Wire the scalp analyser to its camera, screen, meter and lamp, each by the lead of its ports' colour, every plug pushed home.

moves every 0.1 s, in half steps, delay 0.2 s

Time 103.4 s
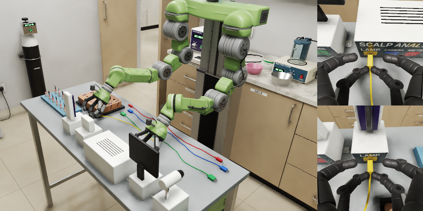C528 R417683568447570452432500574044t518470631i518530631m482509643r482491644e508651647 L489683491447570452433500574044t518530630i518470630m482491644r482509644e575660572

R490502491 L490502491
R487502488 L487502488
R484502487 L483502485
R483504485 L482504481
R483504483 L483506483
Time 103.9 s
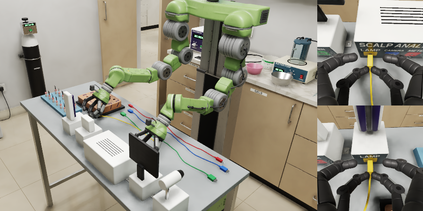C528 R416684567447570452432500574044t518470631i518530631m482509643r482491644e507651646 L488683490447570452433500574044t518530630i518470630m482492644r482509644e574660571

R480502482 L483504483
L480504482
R481500484 L483504483
R490500491 L492502490
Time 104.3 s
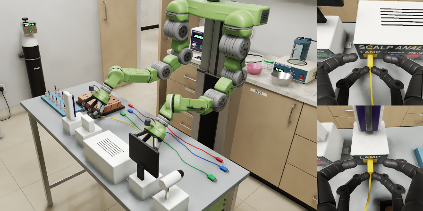C528 R416684567448570452433500574044t518470631i518530631m482510643r482491643e506651645 L488683490447570452433500574044t518530630i518470630m482491644r482509644e573659570

R497498499 L499500498
R500498500 L502500499
L500500500
R497498499
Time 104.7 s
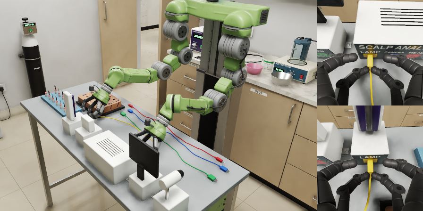C528 R416684567447570452432500574044t518470631i518530631m482510643r482491643e508651646 L488683490447570452433500574044t518530630i518470630m482491644r482509644e575660571

hold
Lm500502497r500498497
Lm500490498r500510498
hold
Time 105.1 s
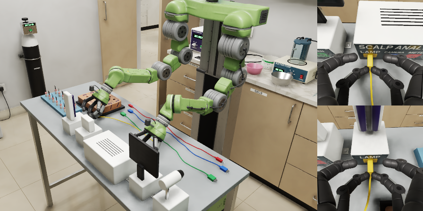C528 R416684567447570451432500574044t518470631i518530631m482510643r482491643e508651646 L488683490447570452433500574044t518530630i518470630m482491643r482509644e575660571

Lm500488499r500511498
L503500501m500489503r500511503
Lm500494504r500506504
Lm500498504r500502504
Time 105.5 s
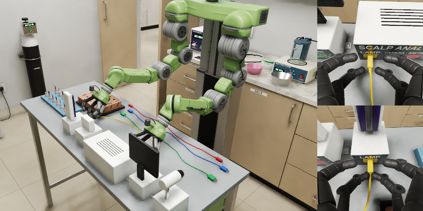C528 R416684567447570452432500574044t518470631i518530631m482510643r482491643e508651646 L488683490446569452433500574044t518530630i518470630m482479642r482521642e575660571

Lr500499502
Lm500501501
Lr500499501
hold
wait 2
